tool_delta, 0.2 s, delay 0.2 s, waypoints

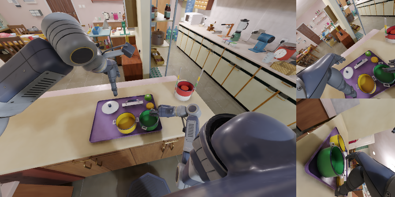R 73 576 388, -30 81 51, -95 -28 -13, 96, tips 15 -12 123, 24 105 124, 6 104 125, -10 40 66, -21 39 59. L -135 265 335, 5 100 6, 13 5 -99, 96, tips 15 12 123, 21 -106 124, 4 -106 125, -13 -107 122, -28 -104 102. Base. Camera 681, 0 73 68, 100 0 0

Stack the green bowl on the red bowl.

R500500500t500503501i500499501m500500500r500500500l500501499 L500500500500500500500 B500501500
